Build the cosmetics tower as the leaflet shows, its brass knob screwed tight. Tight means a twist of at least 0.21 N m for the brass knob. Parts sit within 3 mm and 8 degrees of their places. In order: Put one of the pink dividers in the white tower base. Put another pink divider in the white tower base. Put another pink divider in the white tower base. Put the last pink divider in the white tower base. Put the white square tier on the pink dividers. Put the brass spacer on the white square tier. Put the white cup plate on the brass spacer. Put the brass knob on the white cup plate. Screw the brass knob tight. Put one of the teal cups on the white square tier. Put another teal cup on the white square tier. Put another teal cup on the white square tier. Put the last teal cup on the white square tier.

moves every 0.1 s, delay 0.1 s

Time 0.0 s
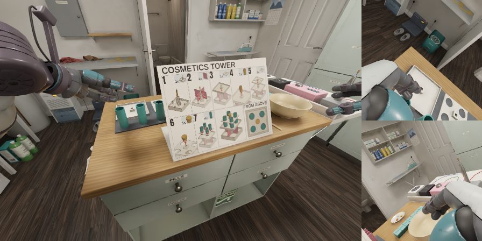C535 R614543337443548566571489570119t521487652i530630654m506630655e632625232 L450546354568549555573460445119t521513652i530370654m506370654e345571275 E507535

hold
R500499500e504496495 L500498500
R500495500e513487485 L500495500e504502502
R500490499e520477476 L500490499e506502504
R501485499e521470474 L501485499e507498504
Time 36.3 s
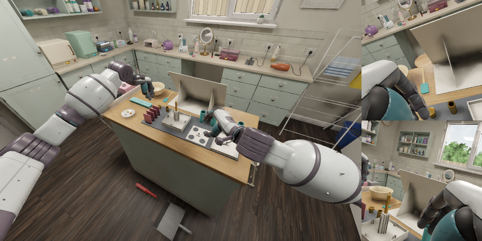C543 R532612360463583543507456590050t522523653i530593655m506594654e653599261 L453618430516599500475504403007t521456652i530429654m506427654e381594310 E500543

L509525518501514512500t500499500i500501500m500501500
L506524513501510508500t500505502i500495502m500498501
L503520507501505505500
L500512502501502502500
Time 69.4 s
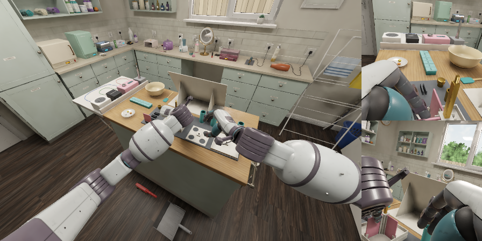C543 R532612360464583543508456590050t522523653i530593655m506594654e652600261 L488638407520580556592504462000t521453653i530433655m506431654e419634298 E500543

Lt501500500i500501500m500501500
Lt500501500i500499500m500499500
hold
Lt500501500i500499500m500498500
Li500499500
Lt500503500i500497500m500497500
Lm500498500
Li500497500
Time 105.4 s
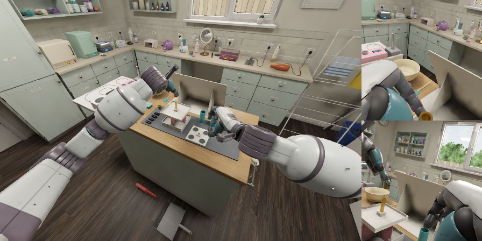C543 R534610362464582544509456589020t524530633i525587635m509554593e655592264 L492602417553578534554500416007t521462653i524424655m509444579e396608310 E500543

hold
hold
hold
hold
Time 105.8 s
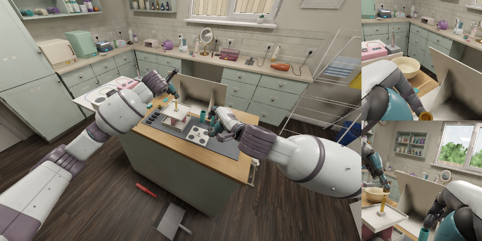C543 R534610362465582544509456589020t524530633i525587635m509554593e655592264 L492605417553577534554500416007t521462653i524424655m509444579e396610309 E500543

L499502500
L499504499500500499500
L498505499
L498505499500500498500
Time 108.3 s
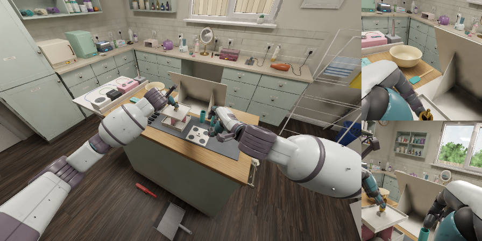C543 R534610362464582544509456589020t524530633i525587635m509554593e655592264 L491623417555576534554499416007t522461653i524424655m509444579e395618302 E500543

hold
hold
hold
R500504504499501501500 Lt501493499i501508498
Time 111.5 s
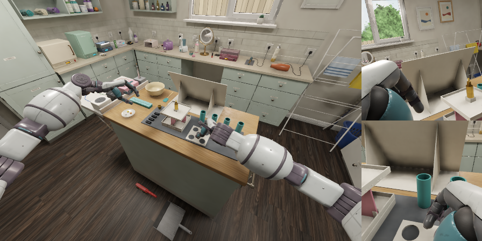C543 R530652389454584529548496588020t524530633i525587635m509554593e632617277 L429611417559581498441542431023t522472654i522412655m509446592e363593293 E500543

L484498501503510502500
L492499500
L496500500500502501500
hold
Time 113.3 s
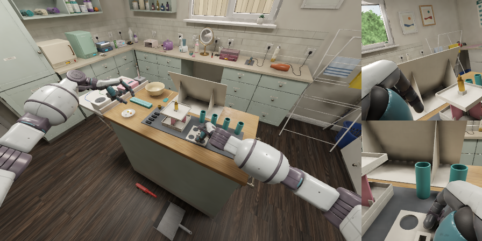C543 R530660389454584529549496587020t525530633i525587635m509554593e630620275 L423611417556582495432543441023t522472654i522412655m509446592e366591298 E500543

Rt499504500i500495500
Rt499508500i501492500
Rt499510500i501490500
Rt499509500i501490500
R500502501t499494500i500495500
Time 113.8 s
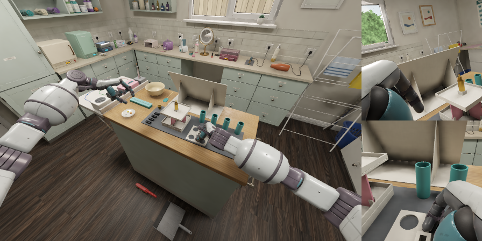C543 R530660389454584529549496587010t525536633i526579635m509554593e630620275 L423611417556582495432543441023t522472654i522412655m509446592e366591298 E500543

Rt499496500i500499499
Rt500500498i501497497m500500497
Rt500505498i501496497m500499496
hold
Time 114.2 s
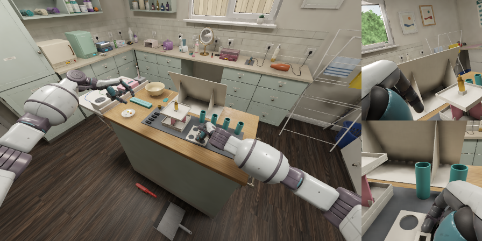C543 R530660389454584529549496587010t525534632i526576635m509554592e630620275 L423611417556582495432543441023t522472654i522412655m509446592e366591298 E500543

Rt500505499i501494498m500500496
R500500500t499505499m500500496
Ri501493498m500500496
R500499500t500504499i501494498m500500496
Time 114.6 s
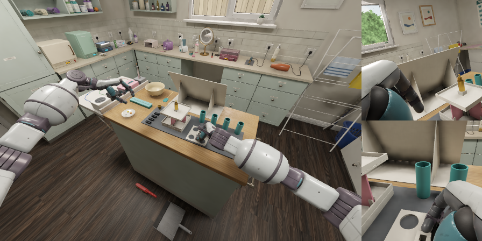C543 R530660389454584529549496587008t525537632i527576635m509554586e630620275 L423611417556582495432543441023t522472654i522412655m509446592e366591298 E500543

R500497500t500503499i501495498m500500496
R499491500t500502499i501496498m500500496
R499483500t499501499i500497499m500501497e504492506
R500471501m500502499 Le498497500
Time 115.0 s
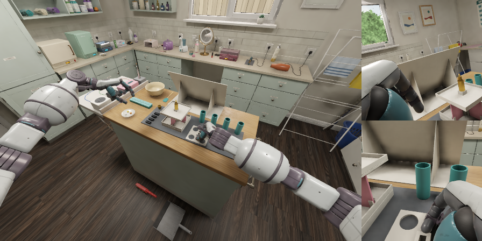C543 R530659389454584529549496587008t525536633i527576635m509554581e631620274 L423611417556582495432543441023t522472654i522412655m509446592e366591298 E500543

R501462501
R500452500t500502499i501496498
R499447500t501503499i501495498m500500499e505482515
R496445503i501494498e501481520
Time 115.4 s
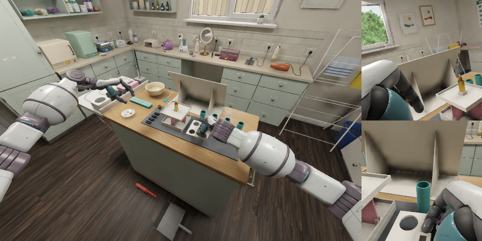C543 R530644389454584529549496587009t524536632i526576635m509556580e633615278 L423611417556582495432543441023t522472654i522412655m509446592e366590298 E500543

R492445508t501504498e496482525
R484451515t500505498i501493497e485487531
R476456522e476490537
R469463528t500507498i501492497m500501499e468492540
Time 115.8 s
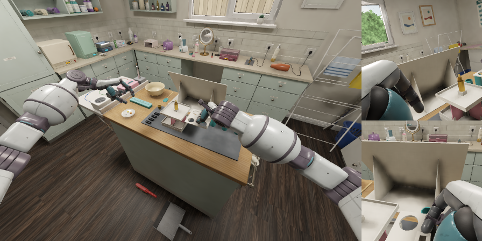C543 R527623392454584529549496587008t525536633i526576635m509555579e631608288 L423611417556582495432543441023t522472654i522412655m509446592e366590298 E500543

R464470531e463493541
R462478534500500500500e459494539
R460482535e457494537
R460483536e456492534
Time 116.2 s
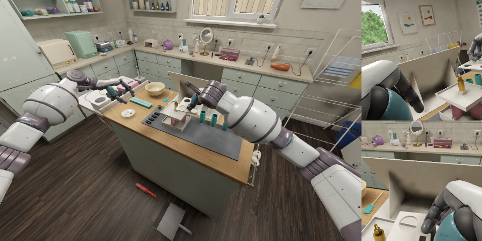C543 R514610404454584529548497587009t524536633i526575636m509556578e617605304 L423611417556582494432543440023t522472654i522412655m509446592e366590298 E500543

R460485535e457491531
R467495529
R476507520501500501500
R488516511
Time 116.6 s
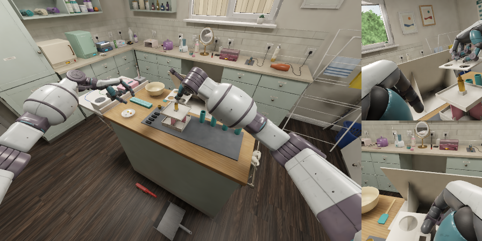C543 R498605417454584528548497588009t524536633i526575636m509556578e600602317 L423611417556582495432543441023t522472654i522412655m509446592e366590298 E500543

R497517504
R502512500
hold
R500501499500500500500
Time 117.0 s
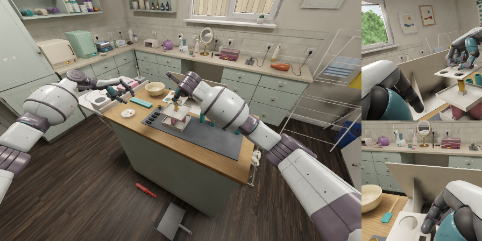C543 R495611420453584529548497588009t524536633i526575636m509556578e596605316 L423611417556582495432543441023t522472654i522412655m509446592e366590298 E500543

hold
hold
hold
hold
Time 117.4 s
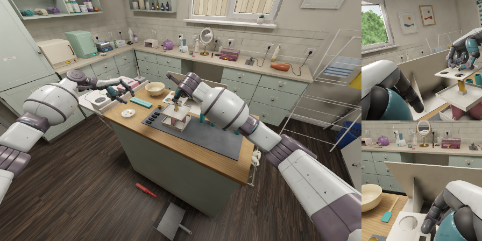C543 R495611420453584529548497588009t524536633i526575636m509556578e596605316 L423611417556582495432543441023t522472654i522412655m509446592e366590298 E500543

R500500500500501501500
R499501499500502501500
R498503498500503502500
R498503498500503502500
R499504499
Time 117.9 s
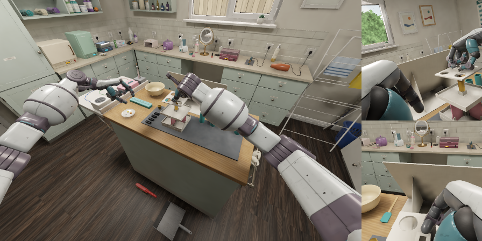C543 R495612420453583530550498586009t524536633i526575636m509556578e596606316 L423611417556582495432543441023t522472654i522412655m509446592e366590298 E500543

R500504500
R500505500
R500505500t502507498
R500505500e502500499
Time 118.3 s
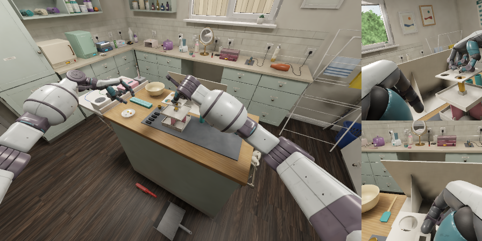C543 R495613420452582530552498586009t524536633i526575636m509556578e595607315 L423611417556582495432543441023t522472654i522412655m509446592e366590298 E500543

R500506500e502500499
R500506500e502501499
R500505499
R500505499
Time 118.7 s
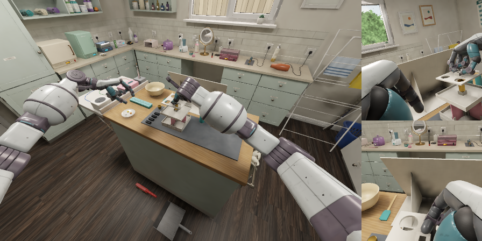C543 R494616420452582530552498586009t525536633i526575636m509556578e596608315 L423611417556582495432543441023t522472654i522412655m509446592e366590298 E500543

R500505500
R500506500
R500506500
R500505500
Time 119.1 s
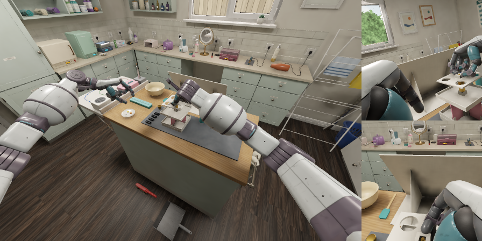C543 R494618419452583530552498586009t525536633i526575636m509556578e596609314 L423611417556582495432543441023t522472654i522412655m509446592e366590298 E500543

R500506500
R499506500
R499505500
R500500500
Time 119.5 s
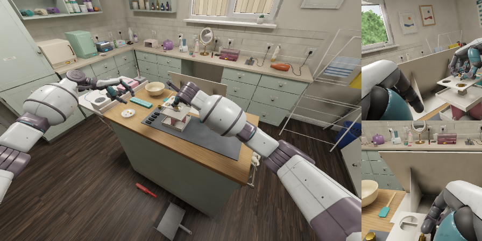C543 R494620419452582530552498586009t525536633i526575636m509556578e596610313 L423611417556582495432543441023t522472654i522412655m509446592e366590298 E500543

hold
hold
hold
hold
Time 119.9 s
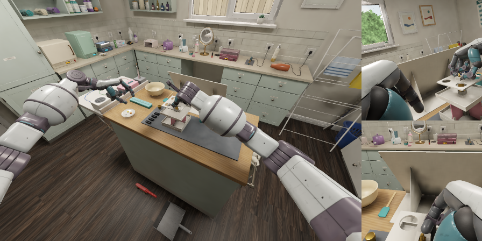C543 R495620419452582530552498586009t525536633i526575636m509556578e596610313 L423611417556582495432543441023t522472654i522412655m509446592e366590298 E500543

hold
R499500501500496500500
R498500501501492500500
R499500501500490500500
R499500501500490500500
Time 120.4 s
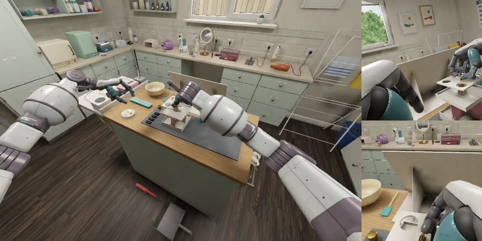C543 R494620420451582528547498588009t525536633i526575636m509556578e597609313 L423611417556582495432543441023t522472654i522412655m509446592e366590298 E500543

hold
hold
R499500500
hold
hold
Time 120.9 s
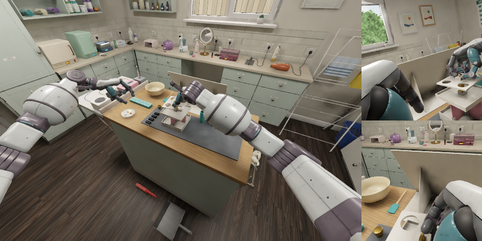C543 R494620419449582524539498592009t525536633i526575636m509556578e599608313 L423611417556582495432543441023t522472654i522412655m509446592e366590298 E500543

Rt501503499i501496498 L503501503500498501500t500503500i500497500
Rt500501500i500499500 L507502508499496503500
R499499500t500499500i500501500 L514509514498492507500
L520515520497489510500
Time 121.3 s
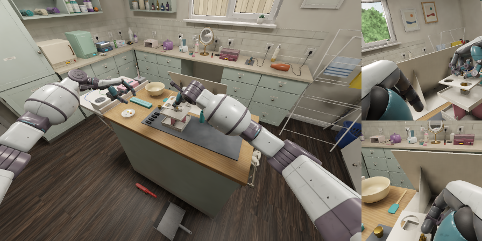C543 R494620419449582524539498592010t525536633i526576636m509556578e600608313 L425611419554584496433540438026t522474654i522410655m509446593e366590298 E500543

Rt500499500i500501500 L524522524497487511500
R500499500t500498500 L526522526497486511500
R501493498t500495500i499505500m500500501 L527523526497486512500
R505487493501499499500t500492502i499511499m500499506 L527522526498485513500
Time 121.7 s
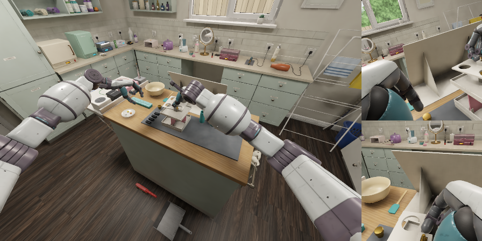C543 R494619419449582524539498592012t525534633i526578636m509556578e599608313 L434620429542591499440527425027t522475654i522409655m509446593e369589302 E500543

R514487480504497497500t500495500i499509499m500500507e523495491 L527522526498485513500
R524492466506495495500t499499499m500500507e537497480 L527523526498485513500
R530495457508494494500m500500507e545499472 L528523526497486513500
R532495454508494494500i500499500m500499506e547498468 L529522527497486513500
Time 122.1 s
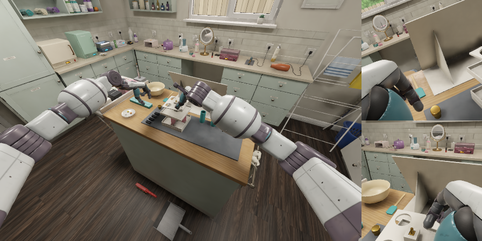C543 R501615410452583527535490593023t524528633i525587635m509556586e608607309 L444630439526597501453513413027t522475654i522409655m509446593e377586310 E500543

R532496453508494494500t500501500m500499505e547496466 L528523527498485513500
R531496453508494493500e546494464 L527524527498485513500
R531496453508493493500e546491462 L525521526498486512500
R531495453508493493500e546487460 L523519524498488511500
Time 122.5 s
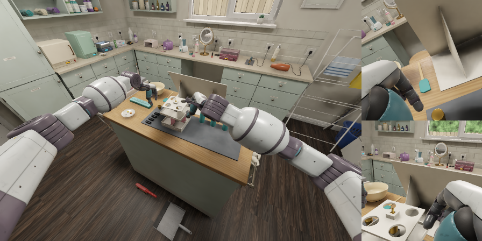C543 R513613392457584534526475593020t524529633i525586635m509555592e626606296 L454640450509600499469502405027t522475654i522409655m509446593e391583321 E500543

R532497453508494494500e545484458 L515519516499492508500
R532496453508494494500 L509517508500496505500
R530496455507494494500 L501511502
R526496458507494494500 L500505500
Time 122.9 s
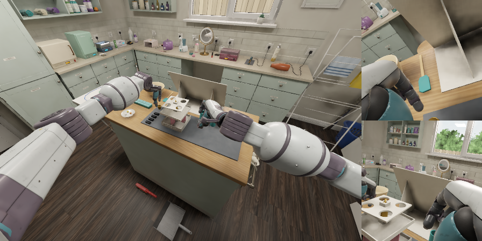C543 R526611373462583541516463591020t524530633i525586635m509555593e643600279 L459647455500600497479498402027t522475654i522409655m509446593e404582328 E500543

R520497468505495495500
R514499479503497497500
R507500491
hold
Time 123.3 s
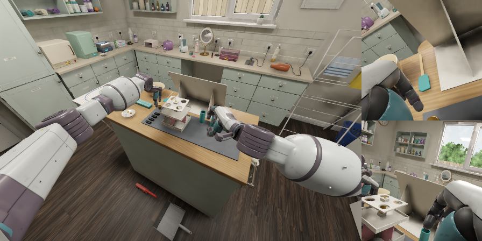C543 R534610362465582544509456589020t524530633i525586635m509555593e654593265 L459647456500600498479498402027t522475654i522409655m509446593e405583328 E500543

R500500501
hold
hold
L502507500
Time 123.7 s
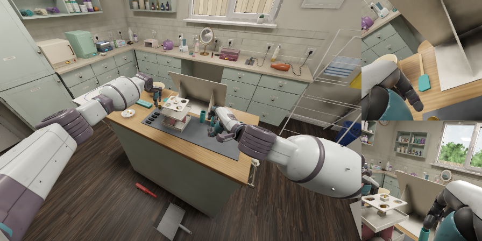C543 R534610361464582544509456589020t524530633i525586635m509555593e655592264 L459647456500600498479498402027t522475654i522409655m509446593e405583328 E500543

L504515501
L504520501e507505501
L501517501
L500509500
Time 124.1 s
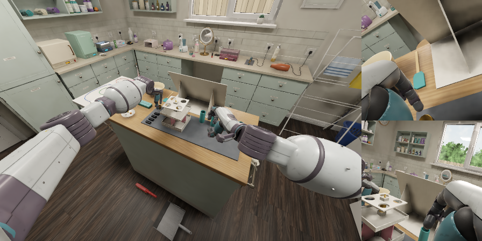C543 R534610361464582544509456589020t524530633i525586635m509555593e655592264 L460653456500600498479498402027t522475654i522409655m509446593e407584328 E500543

L500505499
hold
hold
hold
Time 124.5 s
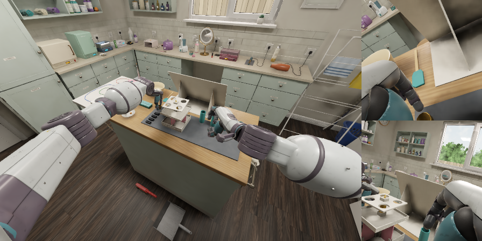C543 R534610362464582544509456589020t524530633i525586635m509555593e655592264 L460655456500600498479498402027t522475654i522409655m509446593e408585328 E500543

hold
Lt500496500i500502500
Lt500493500i500505500
Lt500490500i501508500
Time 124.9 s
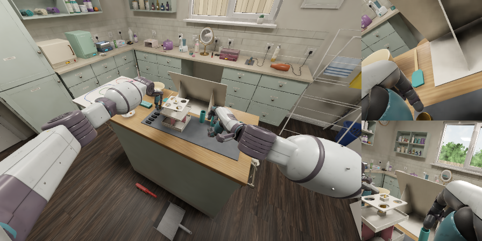C543 R534610362464582544509456589020t524530633i525586635m509555593e655592264 L460655456500600498479498402024t522473654i522410655m509446593e408585328 E500543

Lt500489500i501510500
Lt499495500i500505500
Lt499501500i500505500
Lt500497499i500503499
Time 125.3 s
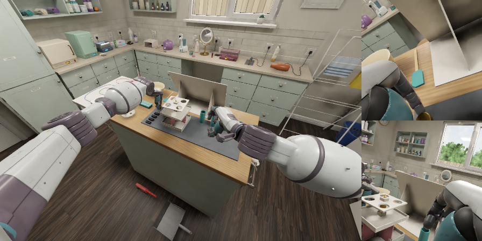C543 R534610362464582544509456589020t524530633i525586635m509555593e655592264 L460655456500600498479498402012t521465654i523418655m509446593e408585328 E500543

Lt501493498i501506498m500500497
L500499500t501489497i501508498m500501496
L500492500m500500496
L500483500i501509498m500500496
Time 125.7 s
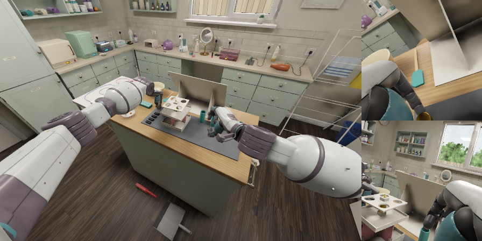C543 R534610361464582544509456589020t524530633i525586635m509555593e655592264 L460655456500600498479498402010t522463653i523419655m509446589e408585328 E500543

L500470500m500500496
L500461500m500500496
L501452499e489478503
L504448496m500500496e489476503
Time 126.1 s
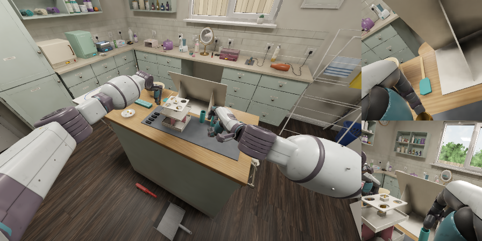C543 R534610362464582544509456589020t524530633i525586635m509555593e655592264 L460642456500600499479499402010t521463653i523419655m509446585e405581328 E500543

L510448489e487478501
L516452481m500500496
L523459474
L527464469500500500500m500499498
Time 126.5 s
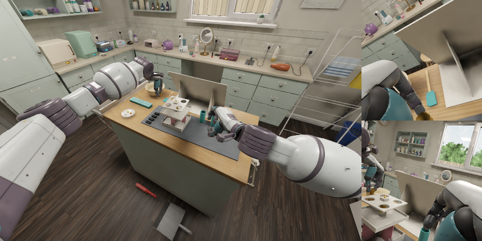C543 R534610362464582544509456589020t524530633i525586635m509555593e655592264 L464622451500600499479499402010t521463653i523419655m509446580e399573329 E500543

L531468466
L533473463e491492497
L534476462e494492499
L534476462499500499500e496492500
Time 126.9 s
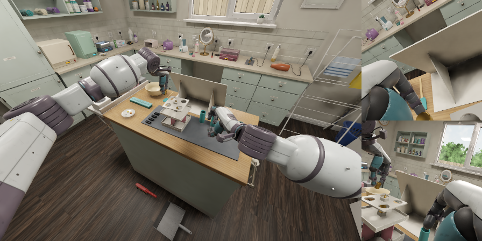C543 R534610362464582544509456589020t524530633i525586635m509555593e655592264 L476610437500600500479500402011t521463653i523419655m509445579e394570327 E500543

L535476462
L533478463
L528491469
L520505478
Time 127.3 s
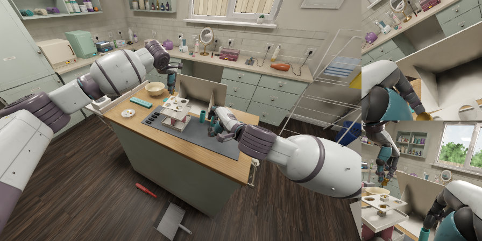C543 R534610362464582544509456589020t524530633i525586635m509555593e655592264 L489600422500600500479500402011t521463653i523419655m509445579e393567327 E500543

L511514489
L504515497500500500500
L500510500
L500505499
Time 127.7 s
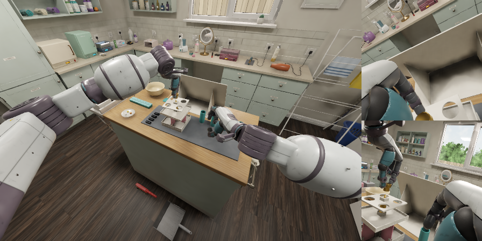C543 R534610361464582544509456589020t524530633i525586635m509555593e655592264 L493605418500600500479500402011t521463653i523419655m509445579e394570327 E500543

hold
hold
hold
hold
